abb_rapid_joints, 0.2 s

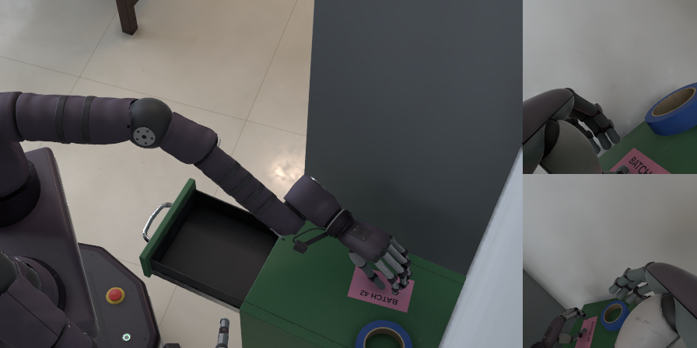R joints 52 0 -6 127 94 52 -66, 453 -408 856, 66 65 -38, 69 -72 -3, 114, tips 15 -24 137, 21 109 141, 4 109 141, -13 110 136, -28 111 118. L joints -23 88 1 55 -57 -34 23, 770 -303 653, 34 -57 -75, -39 64 -66, 29, tips 15 -20 139, 21 -64 140, 4 -64 140, -13 -65 136, -28 -67 121. Torso joints 332. Camera 286 -965 2281, 17 52 -84, 95 -32 -1
T_ROB_R: MoveAbsJ [52.1,-0.4,-5.8,127.0,94.0,51.6,-66.1], vmax, fine, tool0;
T_ROB_R: g_MoveTo 114.2;
T_ROB_R: Set_thumb [15.1,-24.4,137.4];
T_ROB_R: Set_index [21.1,109.2,140.6];
T_ROB_R: Set_middle [3.9,109.5,140.5];
T_ROB_R: Set_ring [-12.6,110.0,135.9];
T_ROB_R: Set_little [-28.1,111.1,118.2];
T_ROB_L: MoveAbsJ [-22.8,87.7,0.9,54.8,-57.2,-33.5,23.5], vmax, fine, tool0;
T_ROB_L: g_MoveTo 28.8;
T_ROB_L: Set_thumb [15.2,-20.0,139.0];
T_ROB_L: Set_index [20.7,-63.7,140.3];
T_ROB_L: Set_middle [4.3,-63.8,140.4];
T_ROB_L: Set_ring [-12.7,-64.7,135.9];
T_ROB_L: Set_little [-28.1,-67.3,120.9];
Set_torso [332.3];

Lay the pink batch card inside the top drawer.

T_ROB_L: MoveAbsJ [-22.5,88.7,1.0,53.8,-57.5,-33.7,23.5], vmax, fine, tool0;
T_ROB_L: g_MoveTo 28.9;
T_ROB_L: Set_index [20.6,-63.7,140.4];
T_ROB_L: Set_middle [4.3,-64.1,140.3];
T_ROB_L: Set_ring [-12.6,-64.3,135.9];
